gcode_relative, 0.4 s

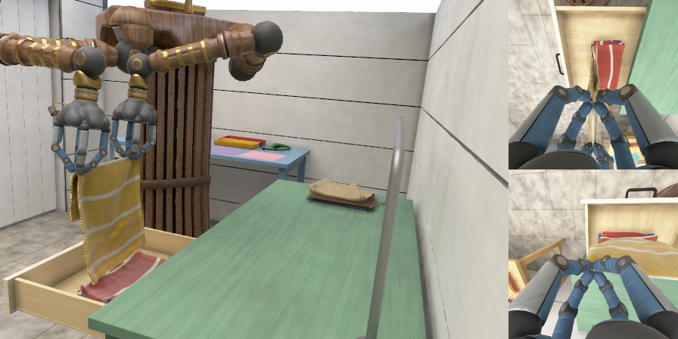R 514 -498 1078, 11 -13 -99, 11 99 -12, 9, tips 0 -16 176, 15 -1 176, -1 13 175, -10 0 174. L 372 -323 1078, 11 -13 -98, 11 99 -12, 13, tips 0 17 175, 16 -1 175, 0 -16 175, -15 1 174. Base. Camera 1646 -663 1343, -82 52 -22, 52 85 7

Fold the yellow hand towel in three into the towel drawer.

T1 G91 G1 X-1.6 Y-0.6 Z-15.0 A0.0 B0.0 C0.0 S0.0
T2 G91 G1 X-1.6 Y-0.7 Z-15.1 A0.0 B0.0 C0.0 S0.4
